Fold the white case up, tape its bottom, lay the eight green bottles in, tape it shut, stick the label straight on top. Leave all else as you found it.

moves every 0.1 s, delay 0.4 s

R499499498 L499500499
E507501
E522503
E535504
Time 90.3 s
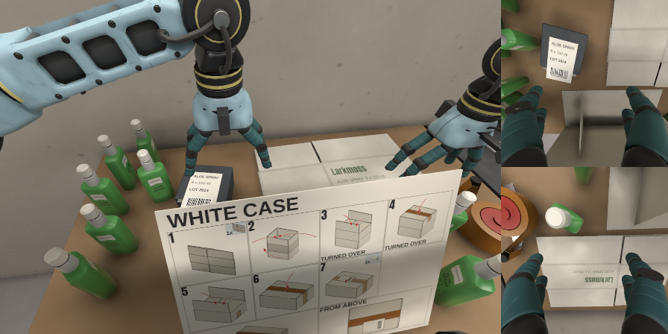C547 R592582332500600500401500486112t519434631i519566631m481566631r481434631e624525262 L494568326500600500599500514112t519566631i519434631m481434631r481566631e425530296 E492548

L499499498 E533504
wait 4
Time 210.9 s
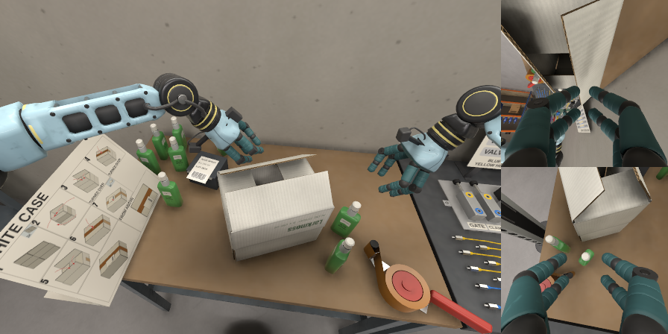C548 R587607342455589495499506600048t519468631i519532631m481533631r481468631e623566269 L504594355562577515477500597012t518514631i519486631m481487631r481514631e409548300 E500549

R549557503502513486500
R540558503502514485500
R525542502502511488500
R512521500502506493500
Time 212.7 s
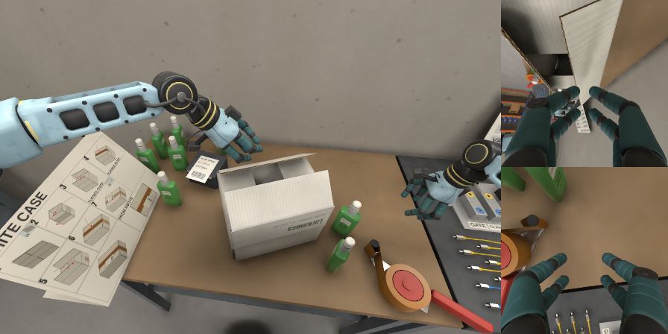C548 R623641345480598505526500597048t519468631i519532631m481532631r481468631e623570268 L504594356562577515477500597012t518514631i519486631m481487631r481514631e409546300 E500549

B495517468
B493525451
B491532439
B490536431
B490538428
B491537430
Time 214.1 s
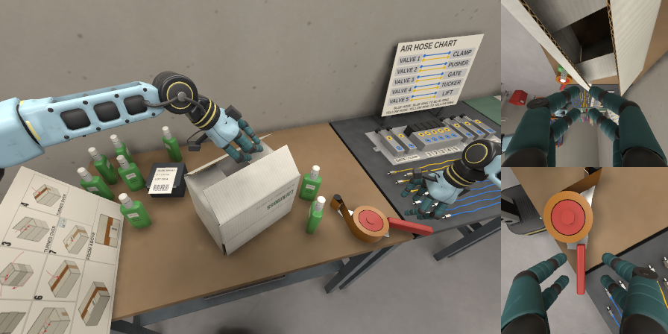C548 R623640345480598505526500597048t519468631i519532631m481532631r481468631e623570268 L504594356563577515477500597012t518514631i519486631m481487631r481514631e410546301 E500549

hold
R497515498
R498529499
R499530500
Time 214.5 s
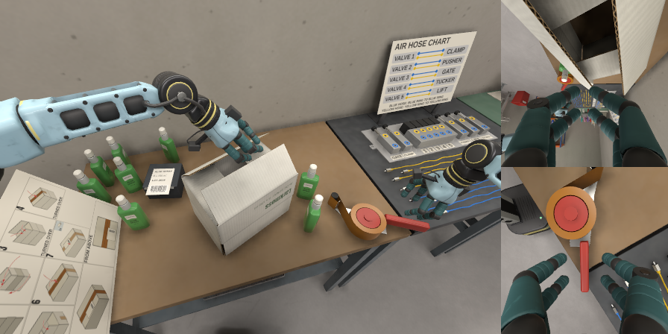C548 R623641345480598505526500597048t519468631i519532631m481532631r481468631e622570268 L504594356562577514477500597012t518514631i519486631m481487631r481514631e409546300 E500549

hold
hold
R499499498
hold
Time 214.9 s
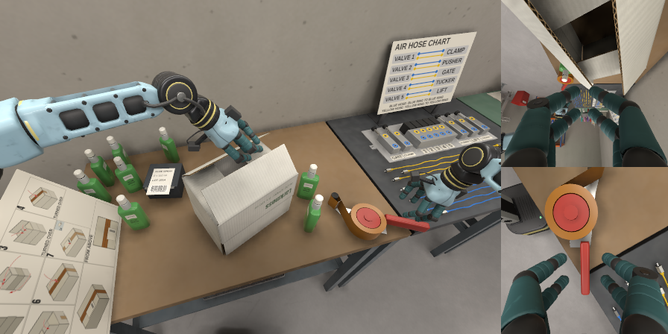C548 R623647345480598505526500597048t519468631i519532631m481532631r481468631e621573270 L504593356562577515477500597012t518514631i519486631m481487631r481514631e410546300 E500549

hold
hold
R499515499
R498530498
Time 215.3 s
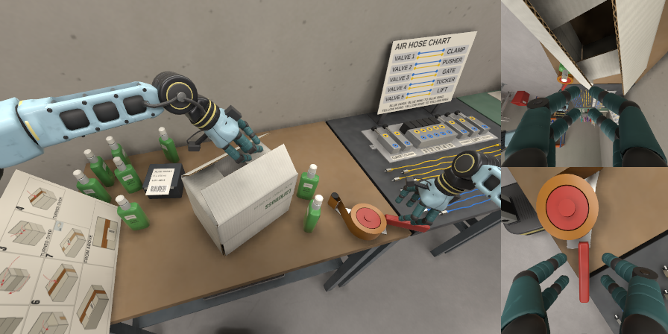C548 R623649345480598505526500597048t519468631i519532631m481532631r481468631e620574269 L504594355562577515477500597012t518514631i519486631m481487631r481514631e409546300 E500549

R498538497
R498534498
R498525498
R498516498
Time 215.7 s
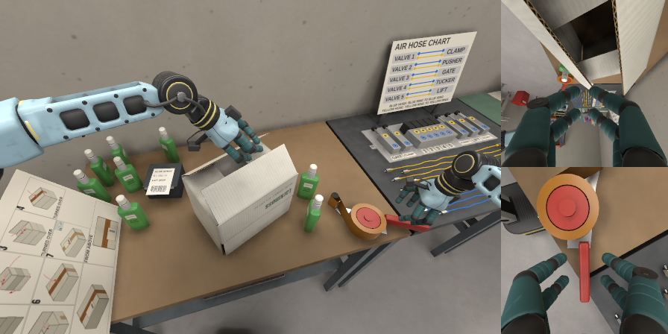C548 R623652345480598505526500597048t519468631i519532631m481532631r481468631e619576271 L504594356562577515477500597012t518514631i519486631m481487631r481514631e409546300 E500549

R499508499
hold
R499500499
hold
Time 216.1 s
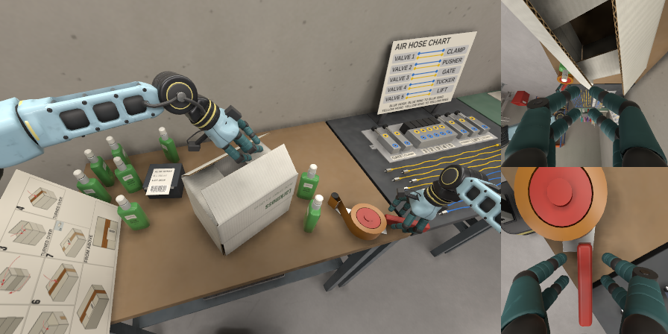C548 R622663345480598505526501597048t519468631i519532631m481532631r481468631e615580273 L504594355562577515477500597012t518514631i519486631m481487631r481514631e409546300 E500549

hold
Rt500506500i500494500m500494500r500506500
Rt500512500i500488500m500488500r500512500
Rt500512500i500488500m500488500r500512500
Rt500513500i500488500m500488500r500512500
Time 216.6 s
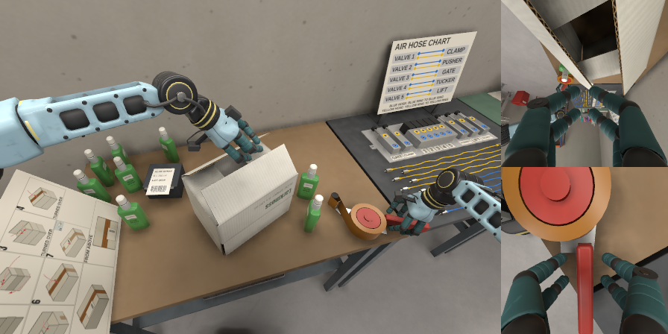C548 R623665345480598505526500597048t519468631i519532631m481532631r481468631e614581274 L504594356562577515477500597012t518514631i519486631m481487631r481514631e409546300 E500549

Rt500506500i500489500m500489500r500511500
Rt500506500i500495500m500495500r500505500
Rt500503499i500498499m500498499r500501500
Rt500511495i500486494m500486494r500513494
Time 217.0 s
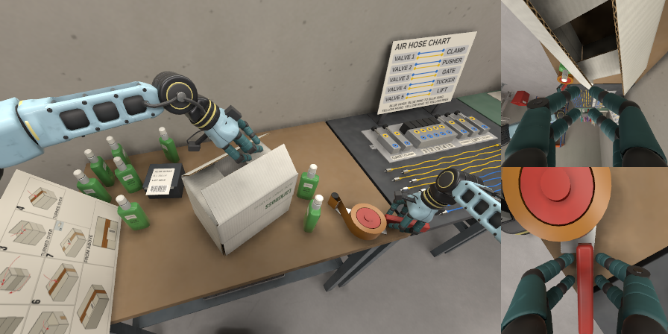C548 R623665345480598505526500597023t519481631i519520631m481520631r481480631e614581274 L504594356562577515477500597012t518514631i519486631m481487631r481514631e409546300 E500549

Rt500518492i500474488m500475488r500524489
Rt500520491i500470485m500471485r500527486
Rt500521490i500468483m500469483r500529484
Rt500522489i500468482m500468483r500530483
hold
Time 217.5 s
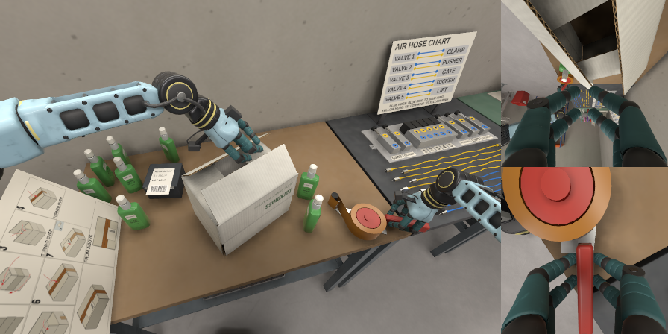C548 R623665345480598505526500597017t519485631i519518631m481518631r481484631e614581274 L504594356562577515477500597012t518514631i519486631m481487631r481514631e409546300 E500549

Rm500468482
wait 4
R500497498
hold
hold
hold
R499494499 L489490497501499499500t500506500i500494500m500494500r500506500
R499489499 L479480495501498497500t500518500i500482500m500482500r500518500
R498479499 L470472494501497496500t500526500i500472500m500471500r500529500
R498469498 L468470493501497496500t500527500i500472500m500471500r500528500
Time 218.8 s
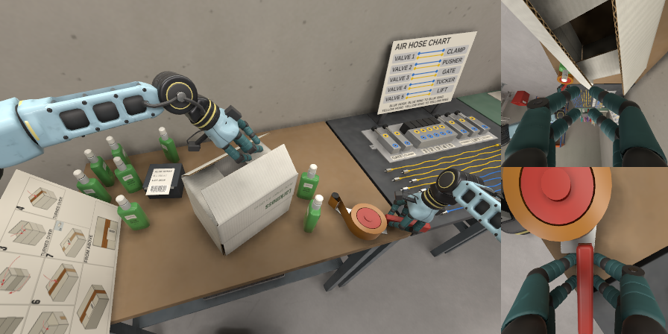C548 R623665345480598505526500597016t519485631i519517631m481517631r481485631e615581273 L504594355562577514477500597012t518514631i519486631m481487631r481514631e409546300 E500549

R498456498 L468470494501497497500
R499446498 L469471494501497497500
R499441499 L470471494500497496500m500496500
R499442499i500467481 L471472494500497496500
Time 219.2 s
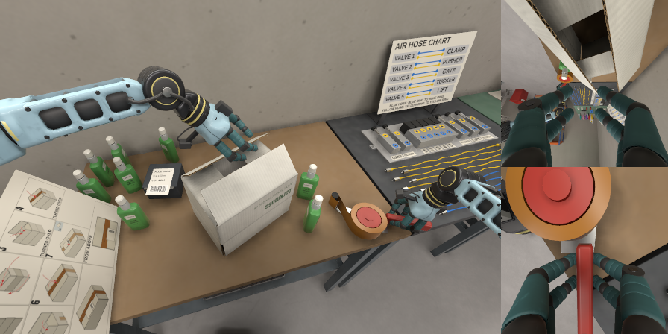C548 R623661345481598505526500597016t519485631i519517631m481517631r481485630e617578271 L497587354564575517475500597053t518535632i519466632m481466631r481534632e401545294 E500549

R499459498 L479480496
R498477498
hold
hold
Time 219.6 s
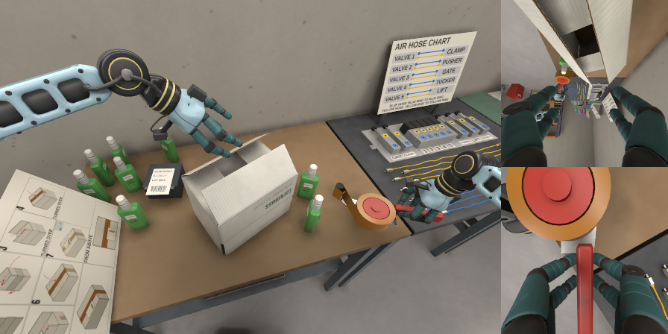C548 R623644345482598506526499597016t519485631i519517631m481517631r481485630e622571267 L487577353566572520471500596079t518548631i519453631m481452631r481547631e394543287 E500549

hold
hold
R499497498 L498499497
B498504497
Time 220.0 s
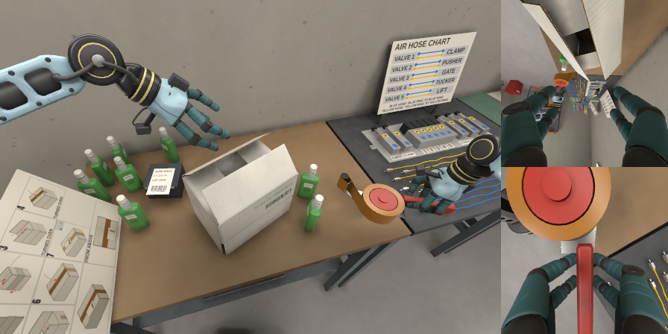C548 R623636345481598505526500597016t519485631i519517631m481517631r481485630e623569266 L484573353567571521470500595080t518548631i519452631m481452631r481547631e393543286 E500549

B491514489
B483527480
B478536474
R494494494 B479537474
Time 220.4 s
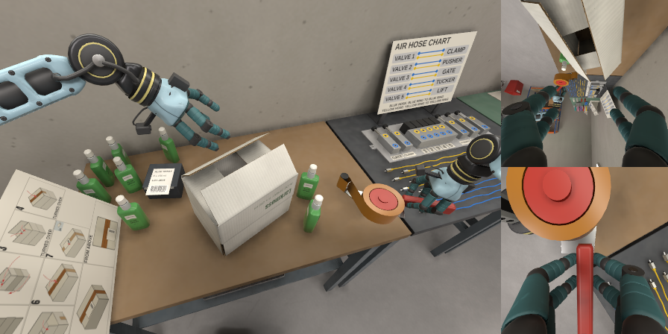C548 R623637345481598505526500597016t519485631i519517631m481517631r481485630e623569266 L484574353567571521470500595080t518548631i519452631m481452631r481547631e393543286 E500549

B483529480
R500500501500500502500 B492514490
hold
hold
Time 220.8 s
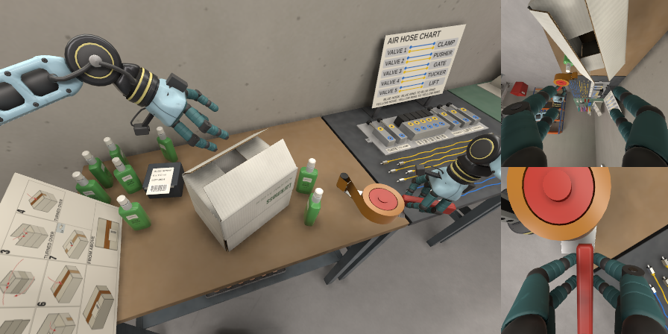C548 R622637344481598505526500597016t519485631i519517631m481517631r481485630e621569263 L482573352567571521470500595080t518548631i519452631m481452631r481547631e390543284 E500549

R506503502
hold
R495493493501500501500
hold
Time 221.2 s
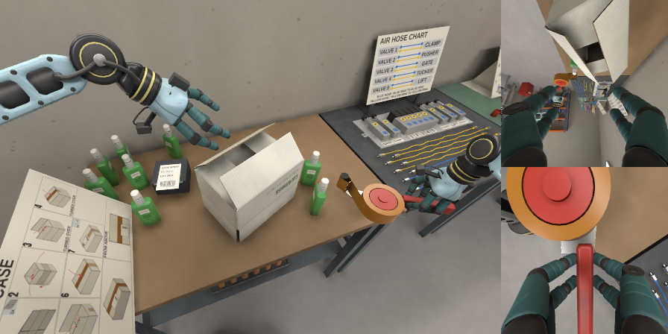C548 R624636345481598505526500597016t519485631i519517631m481517631r481485630e625570268 L484574353568571521470500595080t518548631i519452631m481452631r481547631e395543287 E500549

hold
R501500501
hold
hold
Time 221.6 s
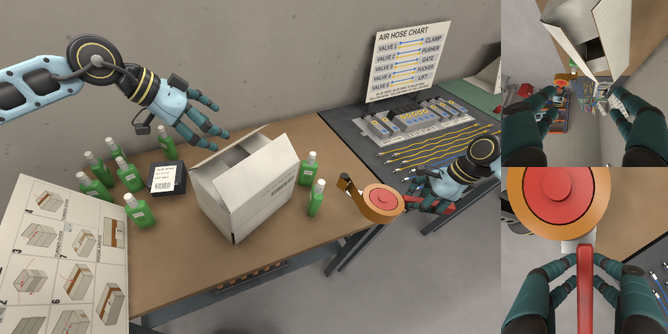C548 R622636345480598506526500597016t519485631i519517631m481517631r481485630e623569266 L483573352567571521470500595080t518548631i519452631m481452631r481547631e393543286 E500549

hold
hold
R498499498 L497502498
R499507499e499510503 L499509499e502509502
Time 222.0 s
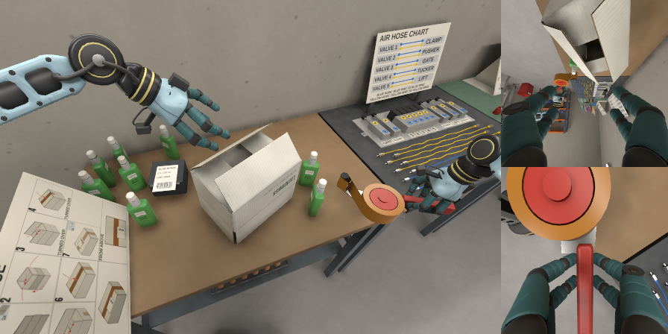C548 R623637345480598505526500597016t519485631i519517631m481517631r481485630e623569266 L484574353567571521470500595080t518548631i519452631m481452631r481547631e393543286 E500549

R499517499e499519502 L500518500e502519502
R499525499e499527502 L500526499e501527501
R499527499e499529502 L499529498e501529501
R499525499e499529502 L498528498e501529501
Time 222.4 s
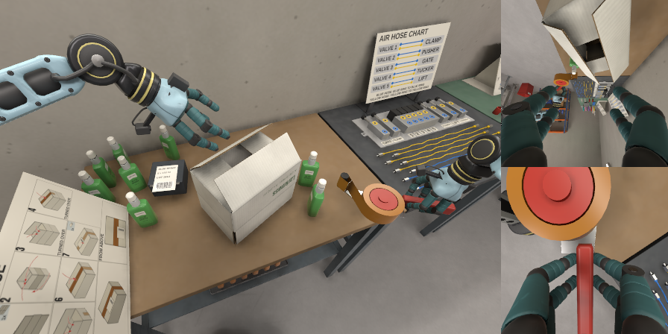C548 R623637345480598505526500597016t519485631i519517631m481517631r481485630e623570267 L484574353567571521470500595080t518548631i519452631m481452631r481547631e393543286 E500549

R498519498e499526501 L498522498e501525501
R499510498 L498512498
hold
hold
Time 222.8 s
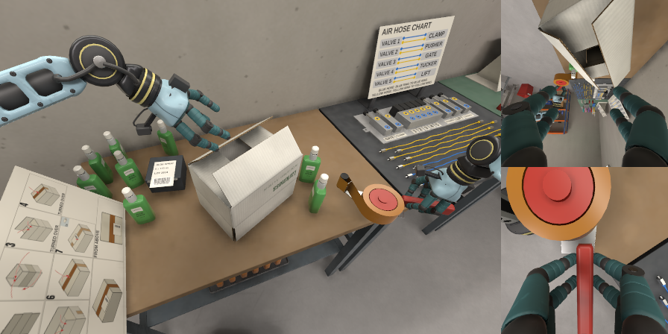C548 R623638345480598505526500597016t519485631i519517631m481517631r481485630e623571267 L484574352567571521470500595080t518548631i519452631m481452631r481547631e393544286 E500549

hold
hold
R498498499
R499495499501499501500 L499501499
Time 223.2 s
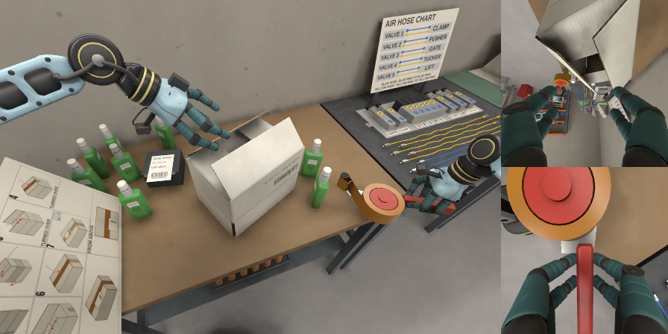C548 R623637345480598505526500597016t519485631i519517631m481517631r481485630e623569266 L484574352567571521470500595080t518548631i519452631m481452631r481547631e393543286 E500549

R506476501506491504500 L500506499
R515453504513480506500 L500513499
R519436509519473508500i500467480m500469483r500531482 L500521498
R515433513521470508500 L500525498
R507436518523470507500 L499520498
R499441522524470505500 L498511499500501500500
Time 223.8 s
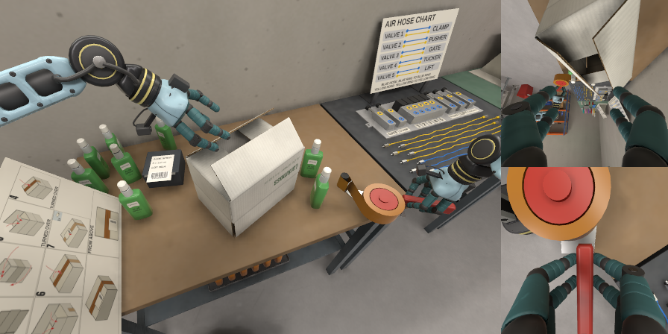C548 R623636345479598506523499597016t519485631i519517631m481516631r481485630e623569266 L484574353567571521470500595080t518548631i519452631m481452631r481547631e393543286 E500549

R492446525525471504500
R486449527525472502500
R480453530526473501500 L499499498
R474456532527474500500
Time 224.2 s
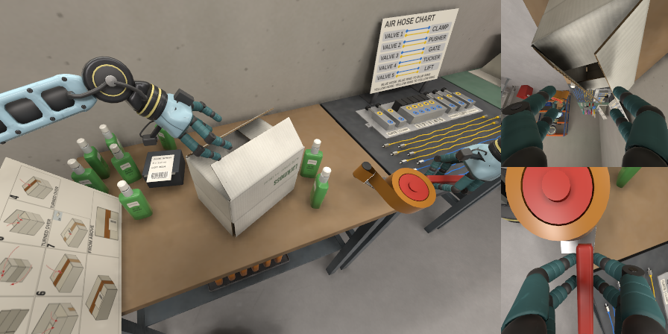C548 R629612351466591522487473595016t519485631i519516631m481517631r481485630e625563266 L484582353567571521470500595080t518548631i519452631m481452631r481547631e393546286 E500549

R468459534528475500500
R463461536529476499500
R458463537530478497500
R454464538531479496500e486500522
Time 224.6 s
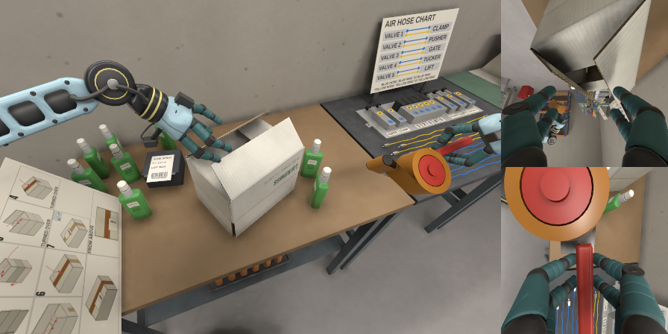C548 R624594361454582535458446573016t519485631i519516631m481517631r481485630e622563272 L484583353567571520471500596080t518548631i519452631m481452631r481547631e393546286 E500549

R449466538532480495500
R446467538532481495500
R442468539532483494500
R440468539533484493500
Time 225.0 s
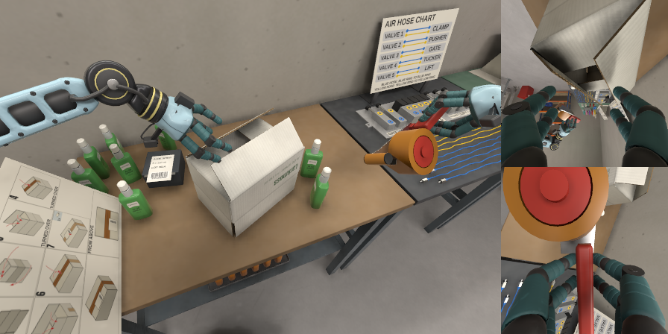C548 R611581375445569547440428535016t519484631i519516631m481517631r481485630e618563279 L484583353567571520471500596080t518548631i519452631m481452631r481547631e393546286 E500549

R437468538533486492500
R436469536533487492500
R434469534533489491500
R434468532533491491500
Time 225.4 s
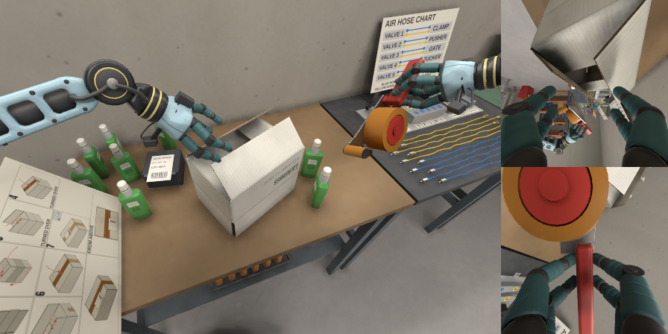C548 R593570389437553557432428492016t519484631i519516631m481517631r481485630e611564287 L484582353567571520471500596080t518548631i519452631m481452631r481547631e393546286 E500549

R433468530533493490500
R436468527532494490500
R453476518523496493500
R475486508
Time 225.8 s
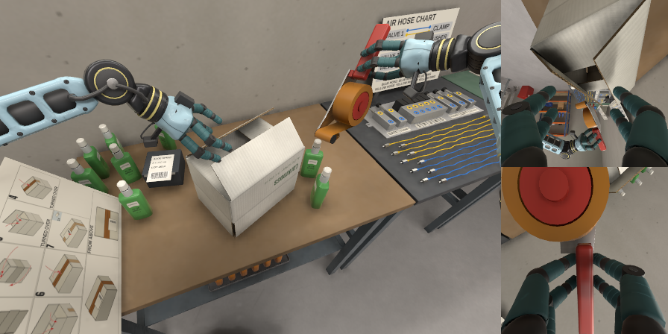C548 R571559402432536564429446455016t519485631i519516631m481517631r481485630e601565296 L484582352567571520471500596080t518548631i519452631m481452631r481547631e393546286 E500549

R492494500504500499500
hold
hold
hold
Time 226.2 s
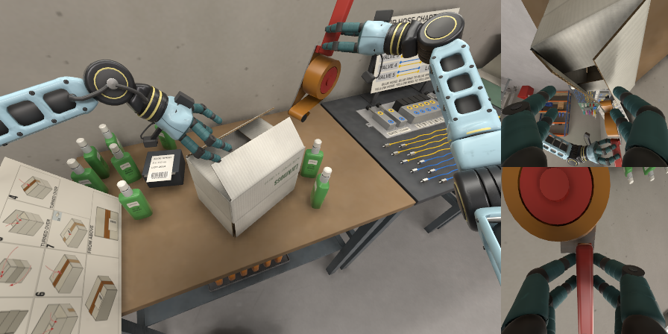C548 R552550412430521568429472435016t519485631i519516631m481517631r481485630e591565301 L484582352568571520471500596080t518548631i519452631m481452631r481547631e394546286 E500549

hold
R499499498
R499500497
hold
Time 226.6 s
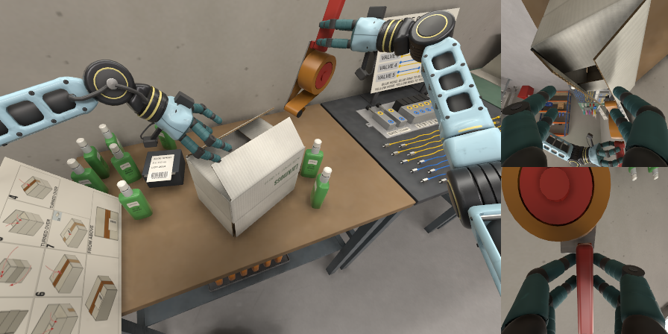C548 R551549412430520569429474435016t519485631i519516631m481517631r481485630e591565302 L484582352568571520471500596080t518548631i519452631m481452631r481547631e393546286 E500549

R500499497500500499500
hold
hold
hold
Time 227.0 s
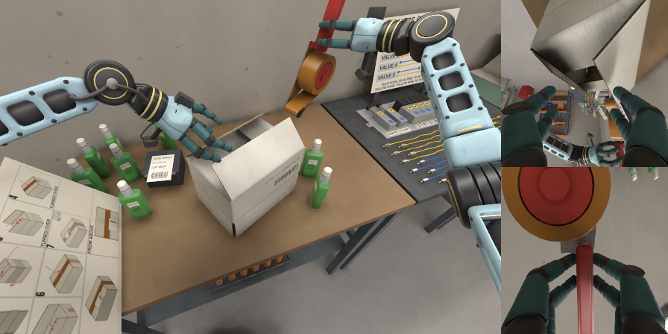C548 R551550412430520569429474435016t519485631i519516631m481517631r481485630e591565301 L484582352568571520471500596080t518548631i519452631m481452631r481547631e393546286 E500549

R499510496e502503499 L500514498
R498523495 L501528498
R497535495499500499500 L501538498
R496540495 L500537498
